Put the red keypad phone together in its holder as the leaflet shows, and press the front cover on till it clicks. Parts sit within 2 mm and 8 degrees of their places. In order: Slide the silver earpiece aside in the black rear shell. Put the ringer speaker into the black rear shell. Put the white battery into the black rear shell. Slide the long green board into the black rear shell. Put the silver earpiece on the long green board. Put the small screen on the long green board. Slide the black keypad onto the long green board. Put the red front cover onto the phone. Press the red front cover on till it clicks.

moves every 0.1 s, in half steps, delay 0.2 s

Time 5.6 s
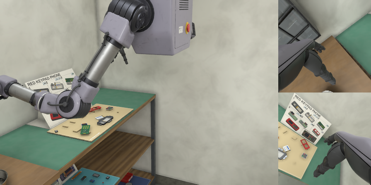C518 R465583663500600500409500541096t515488623i526605624m505606625r484606622l460602603e570535645 L344616480500600500591500459096t515512623i526395624m505394625r484394622l460398603e445579454

hold
B500500498
B500499492
B500498483
B500496474
B500495466
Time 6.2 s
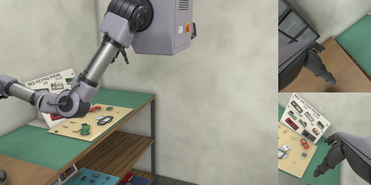C518 R468583664500600500410500543096t515488623i526605624m505606625r484606622l460602603e571535644 L344616482500600500590500457096t515512623i526395624m505394625r484394622l460398603e444579455

B500494460
B500494452
B500493445
B500492440
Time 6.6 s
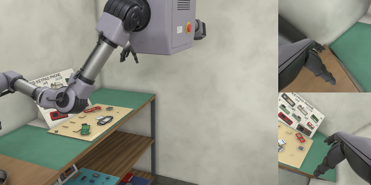C518 R485583672500600500415500553096t515488623i526605624m505606625r484606622l460602603e584535641 L342616505500600500585500447096t515512623i526395624m505394625r484394622l460398603e439579465

B500491434
B500490429
B500490427
B500490423
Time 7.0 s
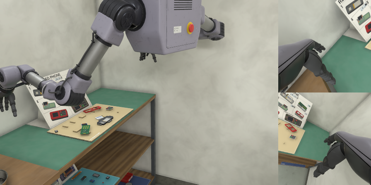C518 R518583679500600500427500568096t515488623i526605624m505606625r484606622l460602603e608535631 L345616543500600500573500432096t515512623i526395624m505394625r484394622l460398603e433579485

B500489421
B500489421
B500489418
B500489418
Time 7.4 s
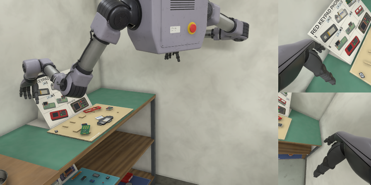C518 R559583680500600500445500583096t515488623i526605624m505606625r484606622l460602603e635535612 L359616588500600500555500417096t515512623i526395624m505394625r484394622l460398603e431579511

B500489420
B499490423
B499490426
B500491431
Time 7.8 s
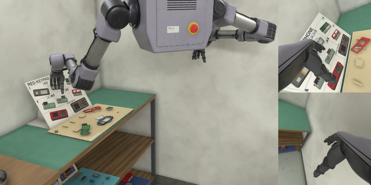C518 R601583671500600500467500594096t515488623i526605624m505606625r484606622l460602603e658535585 L385616631500600500533500406096t515512623i526395624m505394625r484394622l460398603e435579538

B500491434
B500492439
B500493446
B500494453
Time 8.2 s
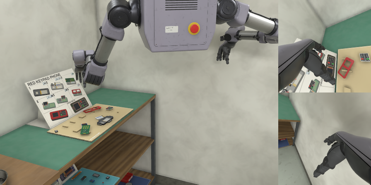C518 R633583654500600500487500599096t515488623i526605624m505606625r484606622l460602603e671535558 L414616661500600500513500401096t515512623i526395624m505394625r484394622l460398603e444579560

B500494461
B501495469
B501497475
B500498484
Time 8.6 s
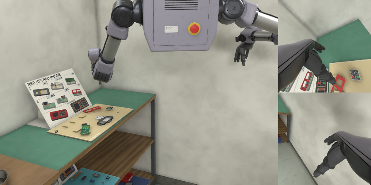C518 R653583640500600500501500600096t515488623i526605624m505606625r484606622l460602603e677535538 L436616677500600500499500400096t515512623i526395624m505394625r484394622l460398603e452579574

B500499493
hold
hold
hold
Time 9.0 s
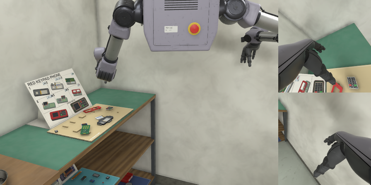C518 R658583636500600500505500600096t515488623i526605624m505606625r484606622l460602603e679535531 L443616681500600500495500400096t515512623i526395624m505394625r484394622l460398603e456579578

hold
hold
hold
R500496500e500496500 L500496500
R500486500e500486500 L500486500e500486500
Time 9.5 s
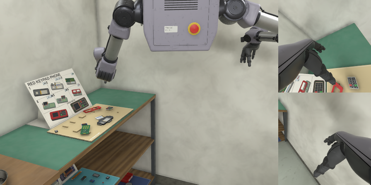C518 R658583636500600500505500600096t515488623i526605624m505606625r484606622l460602603e679535531 L443616681500600500495500400096t515512623i526395624m505394625r484394622l460398603e456579578

R500482500e500482500 L500482500e500482500
R500490500e500490500 L500490500e500488500
hold
R500500500 L500500500
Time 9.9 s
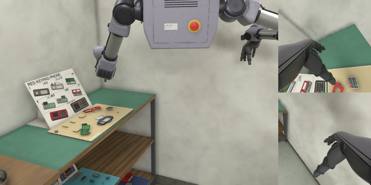C518 R658580636500600500505500600096t515488623i526605624m505606625r484606622l460602603e679533531 L443613681500600500495500400096t515512623i526395624m505394625r484394622l460398603e456576578

hold
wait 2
Lm500504500
Lm500524497r501516501l501505502
Lm500550480r504544492l506528506
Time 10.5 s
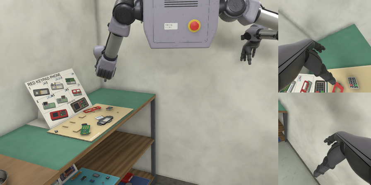C518 R658580636500600500505500600096t515488623i526605624m505606625r484606622l460602603e679533531 L443613681500600500495500400096t515512623i526395624m505394625r484394622l460398603e456576578

Li500501500m500554456r505561465l512557490
Lm500534457r503547448l511557461
Lm500512474r501521458l506532454
Ll501507470
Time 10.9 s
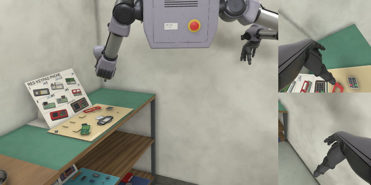C518 R658580636500600500505500600096t515488623i526605624m505606625r484606622l460602603e679533531 L443613681500600500495500400074t515512623i526396625m505451593r489451600l470445603e456576578

Lm500501495r500501494l499499489
Lt500499500i500504501r500499496l500500495
L500512496500498500500t500496501i499509501
L499526490500494500500t500493501i499511501
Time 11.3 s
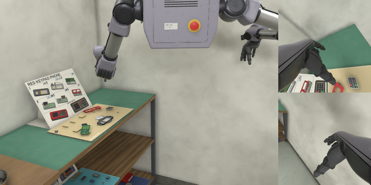C518 R658580636500600500505500600096t515488623i526605624m505606625r484606622l460602603e679533531 L443613681500600500495500400071t515512623i526396624m505456576r489461569l473463562e456576578

L499542474500486500500t500491501i499511500
L498552456500478500500t500489501i499510495
L496558436500468500500t500489497i499511490
L494558422500458500500t500489492i499510487
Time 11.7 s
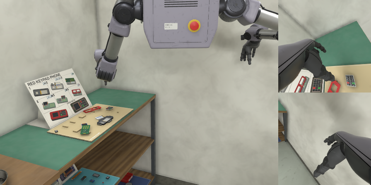C518 R658580636500600500505500600096t515488623i526605624m505606625r484606622l460602603e679533531 L442620677500600500503500400055t515503624i524410625m505456574r489460566l473463559e457578575

L495560412500454500500t500489487i499509489
L495556412500454500500t500490487i499509494
L493552410500452500500t500490491i499509497
L493550408500450500500t500490496i499506499
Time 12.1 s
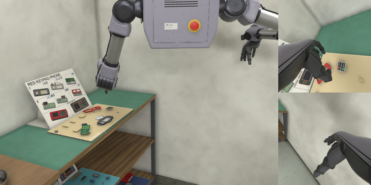C518 R658580636500600500505500600096t515488623i526605624m505606625r484606622l460602603e679533531 L441633660500600500533500406033t515488614i524424611m505456574r489460566l473463559e460585558

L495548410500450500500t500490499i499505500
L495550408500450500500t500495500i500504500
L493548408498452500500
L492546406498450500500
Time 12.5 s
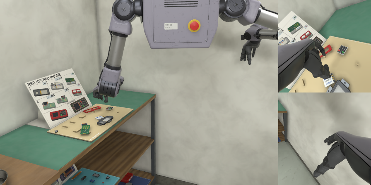C518 R658580636500600500505500600096t515488623i526605624m505606625r484606622l460602603e679533531 L440644639500600500566500425017t515476609i523432610m505456574r489460566l473463559e464588541

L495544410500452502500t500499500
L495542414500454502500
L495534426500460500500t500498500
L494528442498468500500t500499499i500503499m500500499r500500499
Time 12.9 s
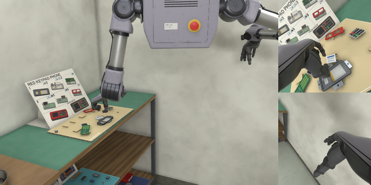C518 R658580636500600500505500600096t515488623i526605624m505606625r484606622l460602603e679533531 L438654619500600500589501454014t516475609i523434609m505456574r489460566l473463559e469588529

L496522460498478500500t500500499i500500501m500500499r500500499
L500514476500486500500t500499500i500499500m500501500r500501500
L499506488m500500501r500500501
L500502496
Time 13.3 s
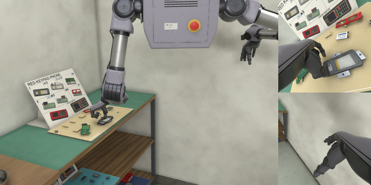C518 R658580636500600500505500600096t515488623i526605624m505606625r484606622l460602603e679533531 L437659608500600500597500474012t516473608i522435610m505456574r489460566l473463559e471588523

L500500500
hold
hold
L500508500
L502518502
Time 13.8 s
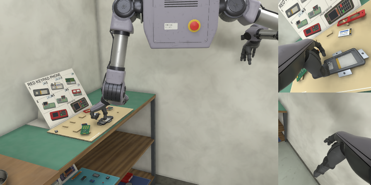C518 R658580636500600500505500600096t515488623i526605624m505606625r484606622l460602603e679533531 L437660607500600500597500476012t516473608i523434609m505456575r489460567l473463559e471588522

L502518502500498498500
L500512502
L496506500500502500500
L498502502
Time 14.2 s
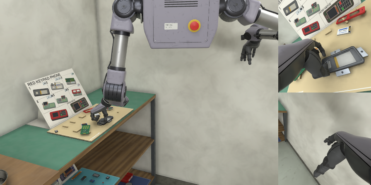C518 R658580636500600500505500600096t515488623i526605624m505606625r484606622l460602603e679533531 L437663607501600500597500476012t516473608i523434609m505456575r489460567l473463559e472588524

L496500502500506500500
L496500504500510500500
L494500503500512500500
L494500503500512500500
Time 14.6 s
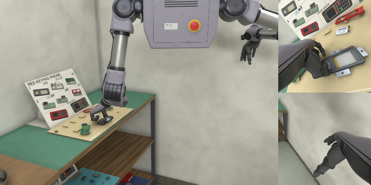C518 R658580636500600500505500600096t515488623i526605624m505606625r484606622l460602603e679533531 L437663607500600500596500473012t516473608i523434609m505456575r489460567l473463559e471588524

L495500507500514500500
L497500506500514500500
L499500506500510500500
L501500506500506500500
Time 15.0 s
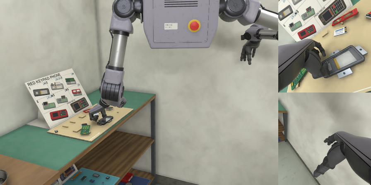C518 R658580636500600500505500600096t515488623i526605624m505606625r484606622l460602603e679533531 L436663608500600500593500463012t516473608i523434609m505456575r489460567l473463559e469587523

L501500508
L501500506
hold
hold
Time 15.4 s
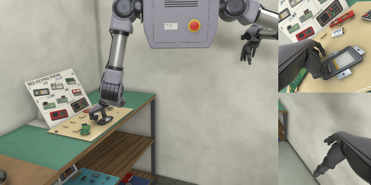C518 R658580636500600500505500600096t515488623i526605624m505606625r484606622l460602603e679533531 L436663610500600500592500460012t516473608i523434609m505456575r489460567l473463559e469587523

L500496500t500502500i500499500
L500490500500502500500t500505500i501495500
L500490500498512498500t500508500i501492500
L500492502498524498500t500510501i501491500
L498494504496542496500t500507500
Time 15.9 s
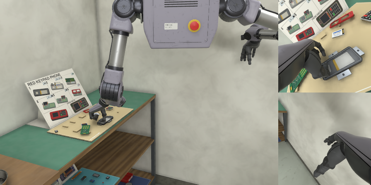C518 R658580636500600500505500600096t515488623i526605624m505606625r484606622l460602603e679533531 L436662610500600500591500459015t516474608i523432609m505456575r489460567l473463559e469587523

L497496506495558494500
L497498506495566494500
L499500506495566494500
L500504504496550496500
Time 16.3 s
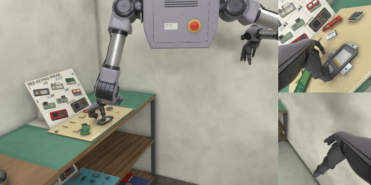C518 R658580636500600500505500600096t515488623i526605624m505606625r484606622l460602603e679533531 L436661611502600496575496434029t516484609i524424609m505456575r489460567l473463559e463585519

L498506504498532498500
L500508502500514498500
L500510500
L500508500
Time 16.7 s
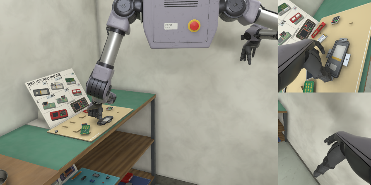C518 R658580636500600500505500600096t515488623i526605624m505606625r484606622l460602603e679533531 L435662611502600492545492411029t516484608i524423609m505456575r489460567l473463559e456582518

L500506502500500500500
hold
hold
L502500502500502500500
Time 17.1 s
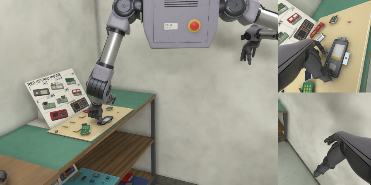C518 R658580636500600500505500600096t515488623i526605624m505606625r484606622l460602603e679533531 L435664612503600492544492410029t516484608i524423609m505456575r489460567l473463559e456582519

L503500506502504500500
hold
hold
hold
